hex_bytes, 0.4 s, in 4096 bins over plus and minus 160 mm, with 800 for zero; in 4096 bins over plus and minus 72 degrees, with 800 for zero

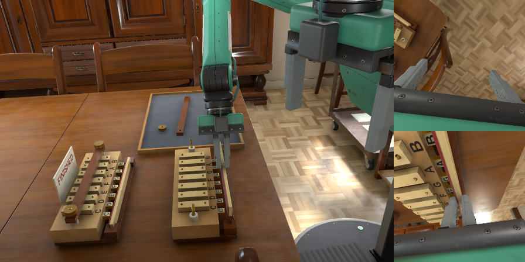R 37 490 723, 2 87 -50, 100 0 3, 9. L 144 188 362, 0 100 1, 48 0 -87, 110. Base. Camera 576, -3 48 88, 100 6 0

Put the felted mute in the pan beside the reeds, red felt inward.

8437F385C7F1828809FFF800800800800800800000800800800
